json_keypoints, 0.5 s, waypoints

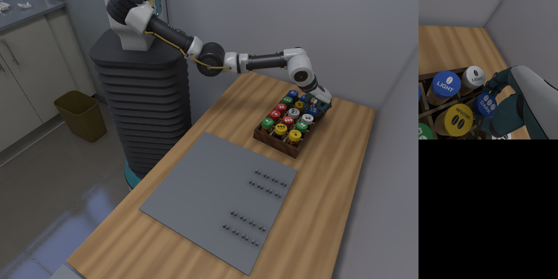R 710 -230 80, 0 0 -100, 99 15 0, 35, tips 16 21 124, 24 71 125, 6 71 125, -10 43 56, -22 42 51. Base. Camera 393 -1068 757, -8 69 -72, 99 11 0
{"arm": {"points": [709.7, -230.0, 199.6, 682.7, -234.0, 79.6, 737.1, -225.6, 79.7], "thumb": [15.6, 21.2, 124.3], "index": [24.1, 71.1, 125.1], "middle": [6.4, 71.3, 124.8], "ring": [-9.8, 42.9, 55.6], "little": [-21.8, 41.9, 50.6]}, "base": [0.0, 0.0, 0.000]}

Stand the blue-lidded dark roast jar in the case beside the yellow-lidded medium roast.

{"arm": {"points": [710.6, -230.4, 210.5, 677.7, -235.3, 90.5, 743.6, -225.2, 90.5], "thumb": [15.5, 14.4, 124.4], "index": [24.3, 78.0, 124.8], "middle": [6.4, 78.0, 125.0], "ring": [-9.8, 41.9, 57.6], "little": [-21.8, 40.9, 51.6]}, "base": [0.1, 0.0, 0.000]}
